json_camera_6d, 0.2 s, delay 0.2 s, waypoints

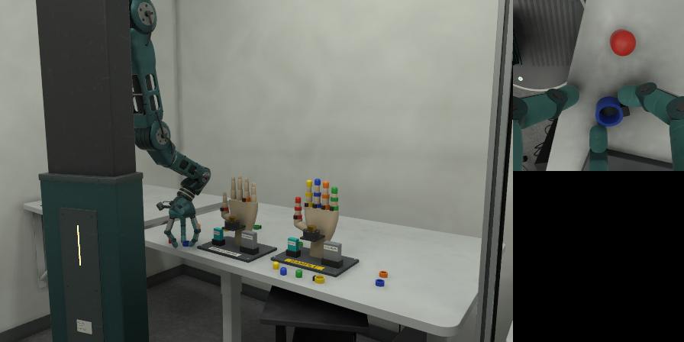R -257 248 1455, 0 99 14, 77 -9 63, 43, tips 0 -30 152, 26 15 152, -26 15 153. Base. Camera 459, 0 -99 -14
{"arm": {"position": [-0.257, 0.248, 1.455], "rotation": [-0.633, -0.104, 0.767, 0.774, -0.088, 0.627], "gripper": 0.043, "thumb": [0.000, -0.030, 0.152], "index": [0.026, 0.015, 0.152], "middle": [-0.026, 0.015, 0.153]}, "base": [0.000, 0.000, 0.000]}

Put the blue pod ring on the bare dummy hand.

{"arm": {"position": [-0.257, 0.248, 1.455], "rotation": [-0.633, -0.104, 0.767, 0.774, -0.088, 0.627], "gripper": 0.028, "thumb": [0.000, -0.021, 0.152], "index": [0.019, 0.011, 0.152], "middle": [-0.018, 0.010, 0.153]}, "base": [0.000, 0.000, 0.000]}
